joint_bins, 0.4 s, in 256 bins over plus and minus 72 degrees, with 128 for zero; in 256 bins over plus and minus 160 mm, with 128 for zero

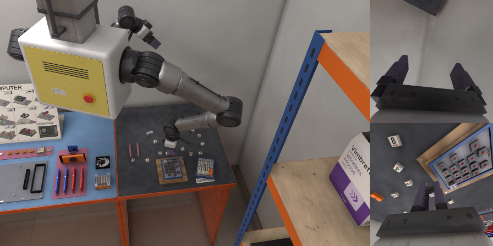R joints 27 59 -97 112 26 -55 -12, 199 -296 63, 0 0 -100, -100 0 0, 15. L joints 45 -4 -45 115 30 -102 17, 456 -118 517, 42 -53 -74, 78 62 -1, 94. Torso joints 590. Base. Camera -838 -524 1298, 71 12 -70, 23 -97 7

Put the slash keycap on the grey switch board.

127 129 119 132 116 128 106 28 128 128 128 128 128 128 128 255 128 128 128 128
